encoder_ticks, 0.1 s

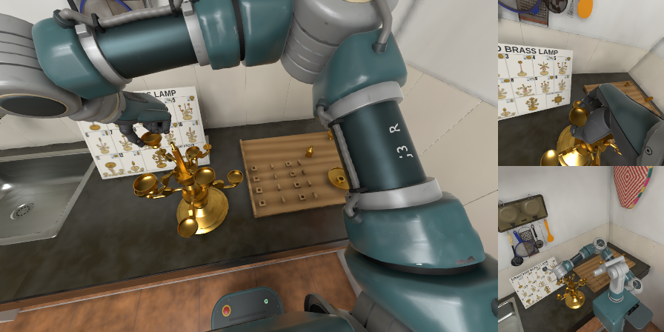R joints 122 0 -94 97 85 -100 139, 470 159 291, 18 21 -96, 77 -64 0, 24, tips 15 19 124, 15 71 125, 6 45 63, -10 42 56, -22 42 51. Torso joints 722. Base. Head -10 50. Camera 130 -14 543, 63 -11 -77, -18 -98 0
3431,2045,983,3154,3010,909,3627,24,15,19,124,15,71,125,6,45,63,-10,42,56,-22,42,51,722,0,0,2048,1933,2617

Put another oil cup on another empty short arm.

3427,2046,981,3157,3007,912,3629,9,16,37,120,17,53,121,6,44,63,-10,42,56,-21,41,51,722,0,0,2048,1933,2617
